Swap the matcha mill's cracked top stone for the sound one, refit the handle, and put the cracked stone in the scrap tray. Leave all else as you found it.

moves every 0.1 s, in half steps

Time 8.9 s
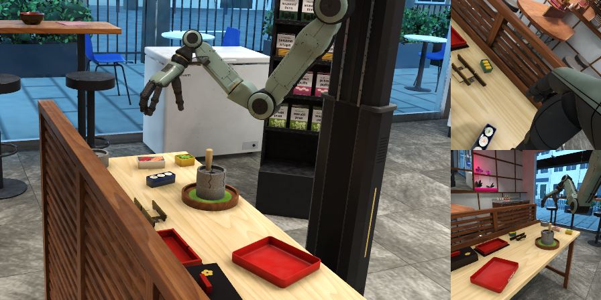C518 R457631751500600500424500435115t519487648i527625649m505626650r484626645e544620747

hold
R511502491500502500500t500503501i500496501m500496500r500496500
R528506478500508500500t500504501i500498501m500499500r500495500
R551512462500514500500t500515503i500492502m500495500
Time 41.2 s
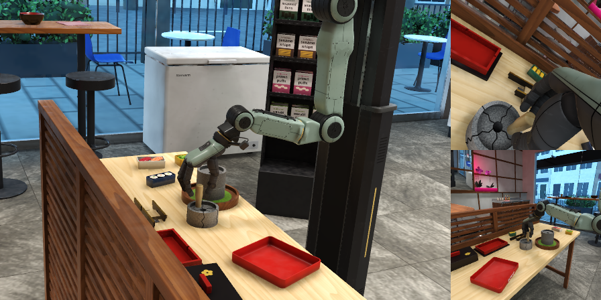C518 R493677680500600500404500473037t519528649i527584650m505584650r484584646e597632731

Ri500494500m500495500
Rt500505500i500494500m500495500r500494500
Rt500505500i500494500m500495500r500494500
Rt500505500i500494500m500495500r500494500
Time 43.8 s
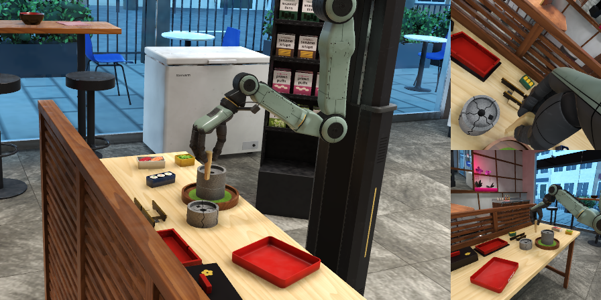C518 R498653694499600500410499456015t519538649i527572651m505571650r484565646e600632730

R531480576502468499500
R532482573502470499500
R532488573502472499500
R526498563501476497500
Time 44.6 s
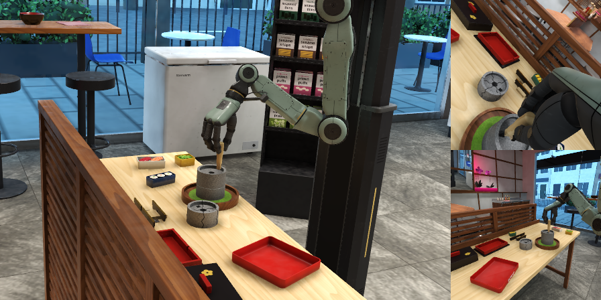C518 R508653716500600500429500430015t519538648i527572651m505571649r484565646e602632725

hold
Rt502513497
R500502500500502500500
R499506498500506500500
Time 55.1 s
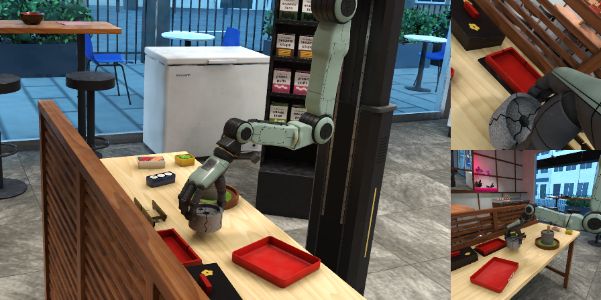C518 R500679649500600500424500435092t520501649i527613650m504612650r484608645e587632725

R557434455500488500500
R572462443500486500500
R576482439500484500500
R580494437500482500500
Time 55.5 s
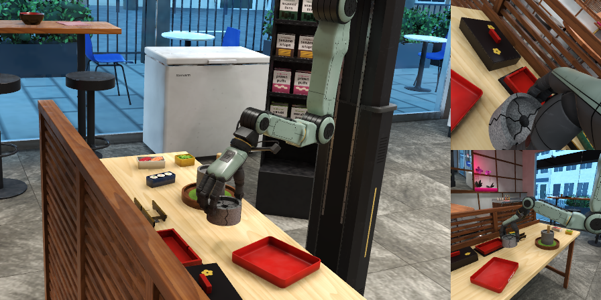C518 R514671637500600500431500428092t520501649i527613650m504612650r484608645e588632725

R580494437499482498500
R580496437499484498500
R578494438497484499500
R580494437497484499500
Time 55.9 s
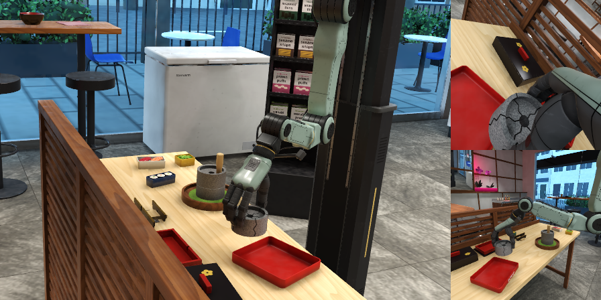C518 R530671625499600501439500420092t520501649i527613650m504612650r484608645e588632723

R576496439499484498500
R569512446499486498500
R554530457497488499500
R531534475
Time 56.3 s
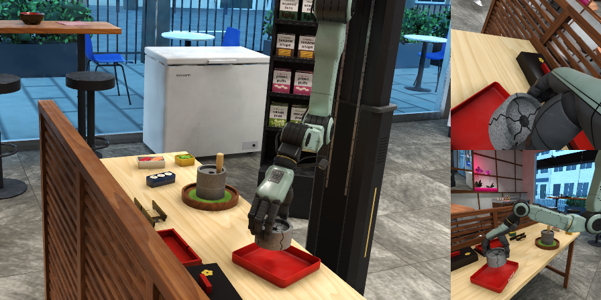C518 R547675611499600501450500414092t520501649i527613650m504612650r484608645e588632719

R512528493
R501514502
R499500503500500500500
hold
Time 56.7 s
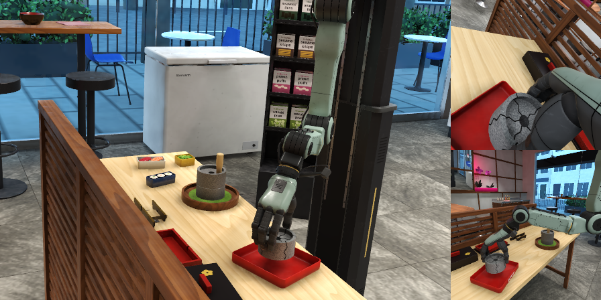C518 R549680610500600500450500413092t520501649i527613650m504612650r484608645e588632719

R500494500
R500498500
R501510502
R502524504
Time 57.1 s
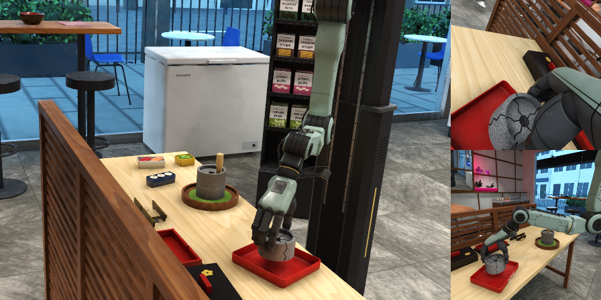C518 R549681610500600500450500413092t520501649i527613650m504612650r484608645e588632719

R502530506
R501530502
R500524500
R500516500
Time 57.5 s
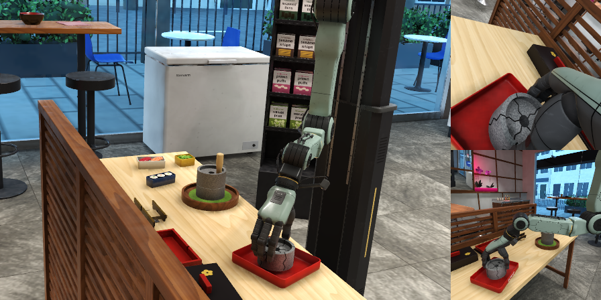C518 R549688610500600501450500413092t520501649i527613650m504612650r484608645e588632720

R501506502t500532499m501488499
hold
hold
hold
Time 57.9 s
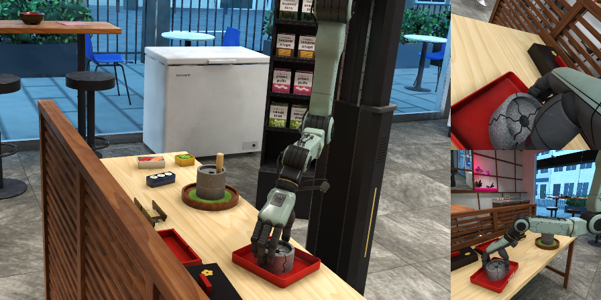C518 R549690611500600500450500413092t520501649i527613650m505612650r484608645e588632721

R500500500t500524500i500485501m501491499
Rt500508501i500495501m500497500
R500498500t501500500i500501500m500501500
Rt500499500r500501500
Ri500501500m500501500r500502500
R500494500i500501500m500501500
R500480500t500498500i500503500m500503500r500504500
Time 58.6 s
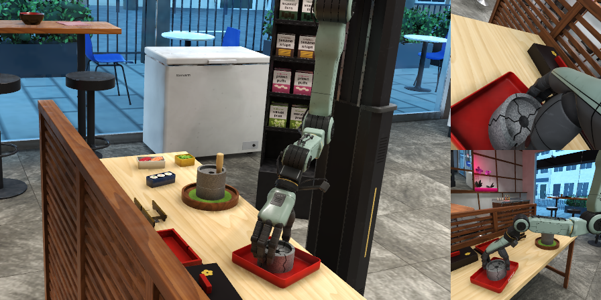C518 R549690611500600500450500413097t520498649i527615650m505614650r484609645e588632720

R500462500t500495500i500506500m500508500r500509500
R500438500t500492499i500504500m500508500r500512500
R500416500i500504500r500509500
R500408500r500505500
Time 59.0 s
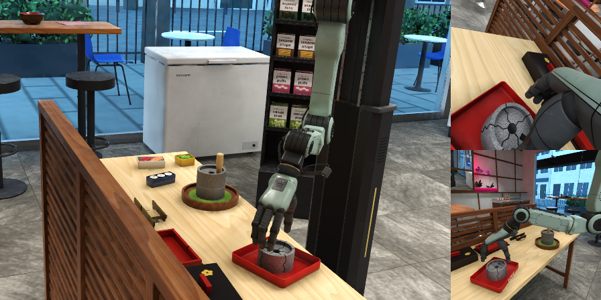C518 R549676610499600500450500413112t519491648i528621650m505622650r484621645e588632720

R501414502t500499500
R501434502
R500456500
R499476498
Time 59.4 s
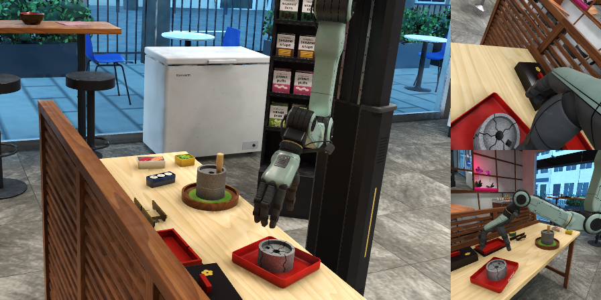C518 R549661611500600500450500413114t519490648i528623650m505622650r484623646e587632716

hold
hold
hold
hold
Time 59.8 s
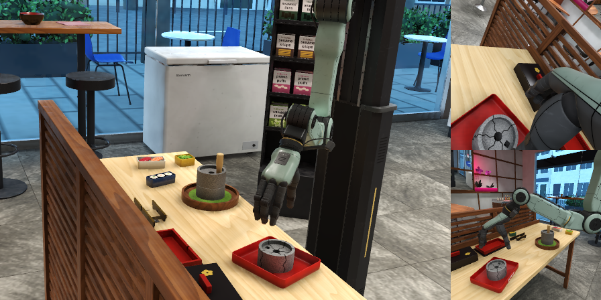C518 R549660610500600500450500413113t519490648i528623650m505622650r484623646e586631716

hold
hold
hold
hold
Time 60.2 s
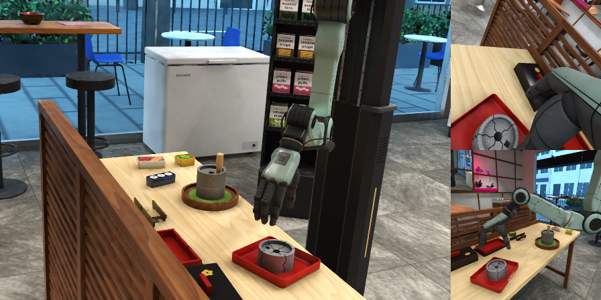C518 R549660610500600500450500413113t519490648i528623650m505622650r484623646e586631716

done
